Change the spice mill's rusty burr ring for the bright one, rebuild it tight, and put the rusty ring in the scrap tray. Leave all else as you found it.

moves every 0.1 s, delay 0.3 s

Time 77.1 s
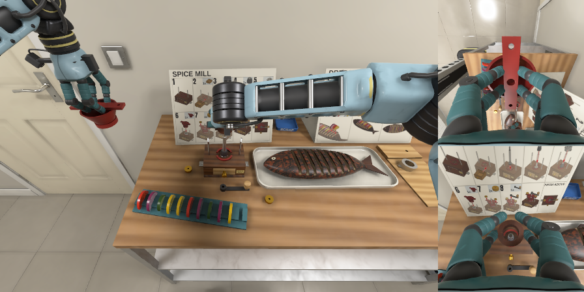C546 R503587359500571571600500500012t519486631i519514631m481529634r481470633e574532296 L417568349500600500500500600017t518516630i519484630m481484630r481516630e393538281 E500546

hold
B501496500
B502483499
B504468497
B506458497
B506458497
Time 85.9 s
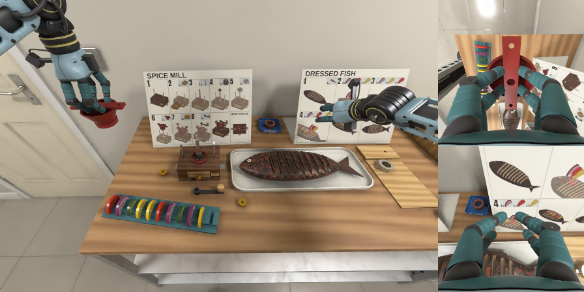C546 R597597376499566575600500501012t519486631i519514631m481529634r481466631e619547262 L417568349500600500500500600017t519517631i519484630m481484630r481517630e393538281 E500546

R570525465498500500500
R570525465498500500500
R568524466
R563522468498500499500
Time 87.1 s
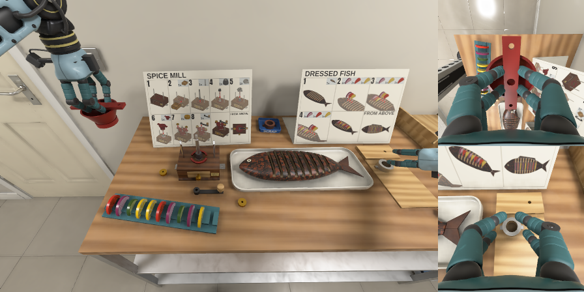C546 R655619349499570571600500502012t519486631i519514631m481529634r481466631e625558242 L417568350500600500500500600017t519517631i519484630m481484630r481517630e393538281 E500546

hold
R498499499
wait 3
Rm500505497
hold
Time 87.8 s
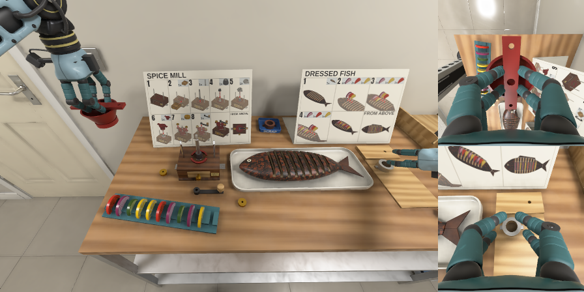C546 R655619349499571571600500501012t519486631i519514631m481529634r481466631e625558242 L417568350500600500500500600017t519517631i519484630m481484630r481517630e393538281 E500546

hold
hold
hold
hold
hold
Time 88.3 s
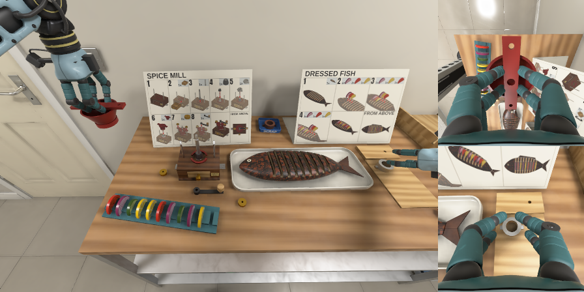C546 R655619349499571571600500501012t519486631i519514631m481533632r481466631e625558243 L417568350500600500500500600017t519517631i519484630m481484630r481517630e393538281 E500546

hold
Li500547455m500548456r500452458
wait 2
R499507506
R500516513500499500500
R500523517
R500526515500499500500
R499525509
R499521503
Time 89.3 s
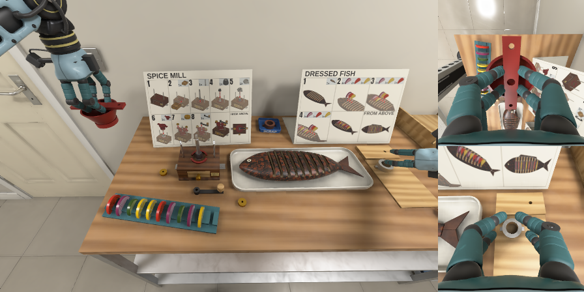C546 R655621351499570571600500502012t519486631i519514631m481534631r481466631e624558246 L417568350500600500500500600017t519517631i519484630m481484630r481517630e393538281 E500546

R499513500
R500506498
hold
hold
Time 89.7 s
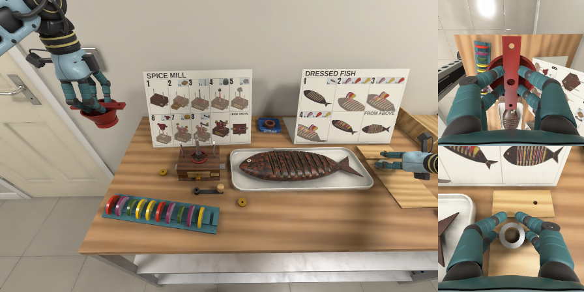C546 R655631355498571571600500503012t519486631i519514631m481534631r481466631e622560255 L417568349500600500500500600017t519517631i519484630m481484630r481517630e393538281 E500546

hold
Rr500509500
Rm500486500r500516500
Rm500484499r500517499
Rr500517498
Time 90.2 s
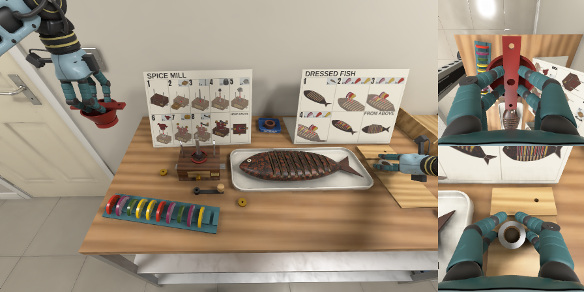C546 R655632355498571571600500503012t519486631i519514631m481534631r481466631e622561255 L417568350500600500500500600017t519517631i519484630m481484630r481517630e393538281 E500546

Rr500519497
hold
Rm500486498r500518496
Rm500485498
hold
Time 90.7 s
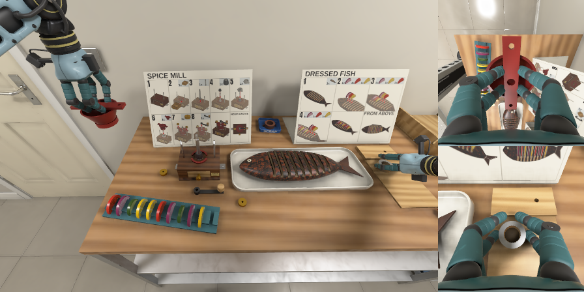C546 R655632355498571571600500503012t519486631i519514631m481532632r481473633e622561255 L417568350500600500500500600017t519517631i519484630m481484630r481517630e393538281 E500546

hold
R501494500
R501487500
R500475500
R499466498
R499463497
R499467498
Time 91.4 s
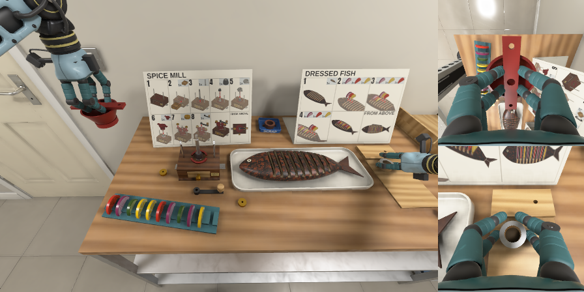C546 R655630355498571571600500503012t519486631i519514631m481533633r481474633e622560254 L417568350500600500500500600017t519517631i519484630m481484630r481517630e393538281 E500546

R499478499
hold
hold
hold
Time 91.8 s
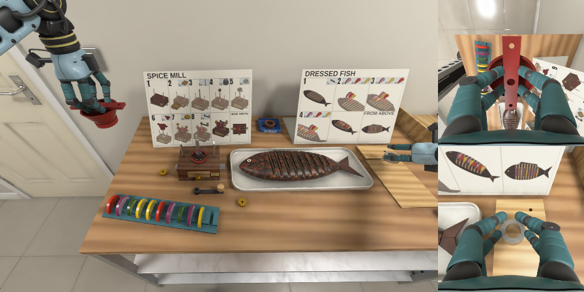C546 R655618355498571571600500503012t519486631i519514631m481531633r481476633e623557250 L417567349500600500500500600017t519517631i519484630m481484630r481517630e393538281 E500546

hold
hold
hold
R499506498
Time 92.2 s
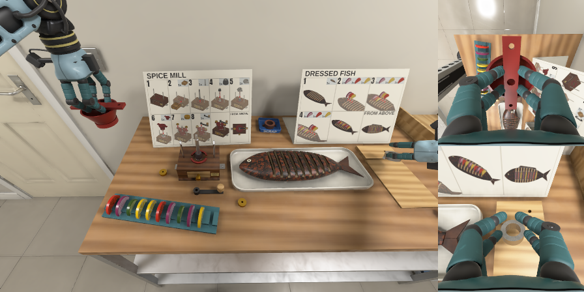C546 R655617355498571571600500503012t519486631i519514631m481531633r481477632e623557249 L417568349500600500500500600017t519517631i519484630m481484630r481517630e393538281 E500546

R499514498
R499521498
R499523498
R499520499
R499515499
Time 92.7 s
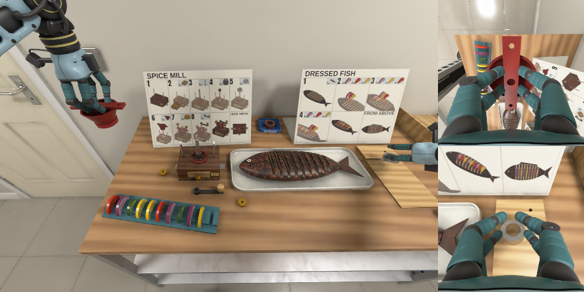C546 R655621355498571571600500503012t519486631i519514631m481531633r481477632e623558251 L417568349500600500500500600017t519517631i519484630m481484630r481517630e393538281 E500546

R499511498
R499509498
R499506498
R499503499
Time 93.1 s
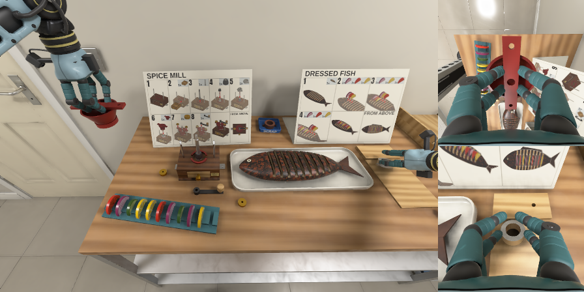C546 R655627355498570571600500503012t519486631i519514631m481531633r481477632e622559253 L417568349500600500500500600017t519517631i519484630m481484630r481517630e393538281 E500546

hold
hold
hold
hold
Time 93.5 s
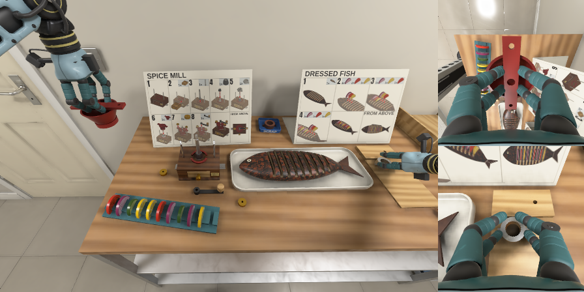C546 R655630355498571571600500503012t519486631i519514631m481531633r481477632e622560254 L417568350500600500500500600017t519517631i519484630m481484630r481517630e393538281 E500546

Rm500503500r500486500
Rm500504500r500483500
Rm500505500r500482499
Rm500503500r500491499
Rm500500499r500500499
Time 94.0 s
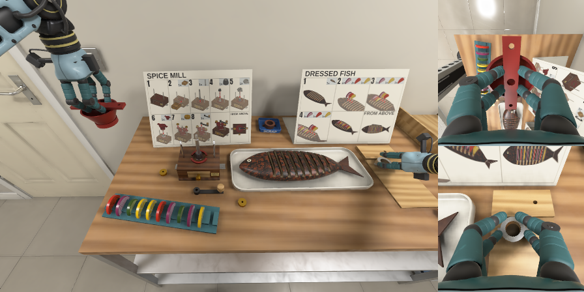C546 R655630355498571571600500503012t519486631i519514631m481531633r481473632e622560254 L417568350500600500500500600017t519517631i519484630m481484630r481517630e393538281 E500546

Rr500505500
Rr500505500
Rm500500499
hold
